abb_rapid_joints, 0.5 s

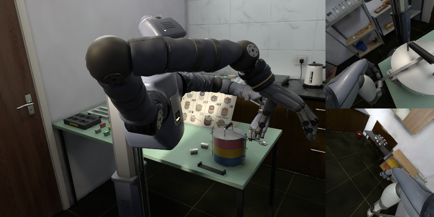R joints -6 130 26 121 105 -56 50, 464 -269 464, 0 0 -100, 100 0 0, 96, tips 15 -12 123, 21 106 124, 4 106 125, -13 107 122, -28 104 102. L joints 55 63 -65 95 108 -89 -80, 415 307 152, -12 13 -98, 36 93 8, 0, tips 17 -35 107, 19 -54 108, 6 -45 65, -10 -42 58, -21 -41 53. Torso joints 769. Base. Camera 362 -941 764, -29 90 -33, 96 28 -7
T_ROB_R: MoveAbsJ [-6.2,130.4,25.9,120.8,105.0,-55.7,50.0], vmax, fine, tool0;
T_ROB_R: g_MoveTo 96.0;
T_ROB_R: Set_thumb [15.0,-12.1,123.1];
T_ROB_R: Set_index [21.1,105.7,124.2];
T_ROB_R: Set_middle [4.0,106.3,125.3];
T_ROB_R: Set_ring [-12.5,106.7,121.6];
T_ROB_R: Set_little [-28.1,104.4,102.2];
T_ROB_L: MoveAbsJ [55.1,62.6,-64.5,95.2,107.7,-88.8,-80.1], vmax, fine, tool0;
T_ROB_L: g_MoveTo 0.0;
T_ROB_L: Set_thumb [17.3,-34.6,106.9];
T_ROB_L: Set_index [18.9,-54.1,108.0];
T_ROB_L: Set_middle [6.5,-44.5,65.5];
T_ROB_L: Set_ring [-9.7,-41.7,57.8];
T_ROB_L: Set_little [-21.4,-40.9,52.6];
Set_torso [768.6];
Set_base [0.0,0.0,0.0];

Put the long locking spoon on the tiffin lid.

T_ROB_R: Set_thumb [14.9,-12.0,123.1];
T_ROB_L: MoveAbsJ [56.2,60.2,-65.9,92.2,108.0,-93.9,-77.4], vmax, fine, tool0;
T_ROB_L: Set_thumb [17.8,-39.3,104.7];
T_ROB_L: Set_index [19.5,-51.0,106.2];
T_ROB_L: Set_middle [6.5,-44.6,65.5];
T_ROB_L: Set_ring [-9.9,-41.0,58.4];
T_ROB_L: Set_little [-21.1,-41.0,52.6];
